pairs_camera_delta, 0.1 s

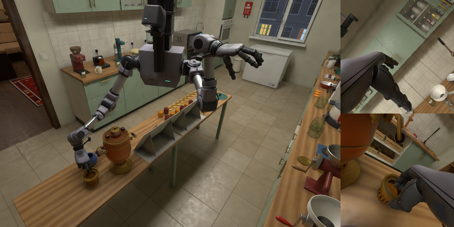R -552 361 1233, 0 86 52, 58 42 -70, 36, tips 15 21 124, 23 72 125, 5 72 126, -11 40 66, -27 38 59. L 292 -167 720, 59 80 8, -45 24 86, 96, tips 15 12 123, 26 -105 124, 5 -106 125, -16 -106 122, -40 -102 103. Base. Camera 1117, 4 -83 -55

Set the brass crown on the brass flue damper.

R: position x=+0 y=+13 z=+7 rotation rx=+0.0 ry=-0.4 rz=-0.2 grip=+1 thumb thumb_x=+0 thumb_y=+0 thumb_z=+0 index index_x=+0 index_y=+0 index_z=+0 ring ring_x=+0 ring_y=+0 ring_z=+0 little little_x=+0 little_y=-1 little_z=+0 | L: position x=+0 y=+0 z=+0 | base forward=+0 left=+0 turn_left=+0.0
